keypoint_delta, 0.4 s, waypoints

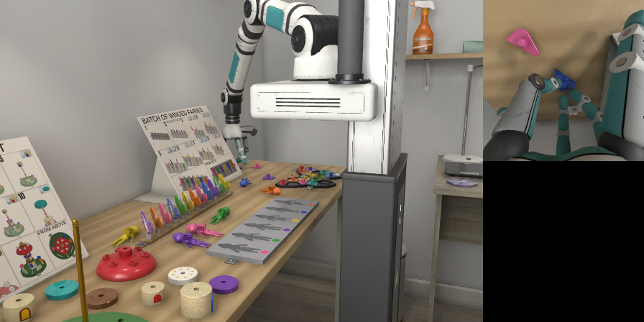R -40 368 1748, 0 100 0, -100 0 -7, 21, tips 0 -18 147, 112 -36 130, 11 15 146, -11 15 146, -108 -35 133. Base. Camera 407, 0 21 98, 100 2 0

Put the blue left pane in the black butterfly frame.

R500519500490499499509499501t500505500i502499498m497496500r503496500l496499496 B500500500
